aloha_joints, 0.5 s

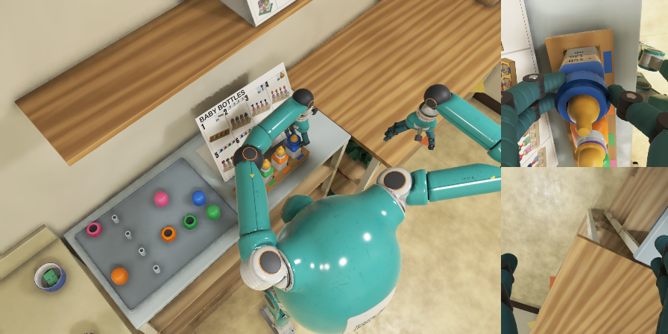R joints 84 146 -58 135 128 -96 -26, 151 -429 281, 0 0 -100, 75 66 0, 126, tips 0 -75 146, 12 74 147, -12 74 147. L joints 107 3 -76 56 -82 89 -102, 426 -175 130, -2 -1 -100, -100 -6 2, 40, tips 0 29 145, 12 -25 145, -12 -32 146. Torso joints 486. Base. Camera -221 445 1453, 41 -27 -87, -52 -85 2
[1.871, 0.052, -1.328, 0.972, -1.433, 1.546, -1.786, 0.32, 0.000, 0.029, 0.145, 0.012, -0.025, 0.145, -0.012, -0.032, 0.146, 1.474, 2.548, -1.009, 2.364, 2.236, -1.667, -0.460, 1.00, 0.000, -0.075, 0.146, 0.012, 0.074, 0.147, -0.012, 0.074, 0.147, 0.486, 0.000, 0.000, 0.000]

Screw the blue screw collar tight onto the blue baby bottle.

[1.848, 0.062, -1.302, 0.995, -1.454, 1.555, -2.622, 0.20, 0.000, 0.003, 0.135, 0.012, -0.006, 0.139, -0.012, -0.008, 0.139, 1.475, 2.549, -1.008, 2.365, 2.238, -1.668, -0.459, 1.00, 0.000, -0.075, 0.146, 0.012, 0.074, 0.147, -0.012, 0.074, 0.147, 0.486, 0.000, 0.000, 0.000]
